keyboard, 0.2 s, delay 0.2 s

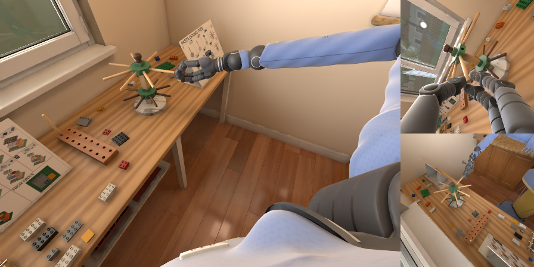R -97 445 744, -94 30 13, 33 89 32, 0, tips 0 -11 176, 15 13 178, -15 2 174. Base. Camera 686, 0 76 65, 100 0 0

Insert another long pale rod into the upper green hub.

> a2 r1
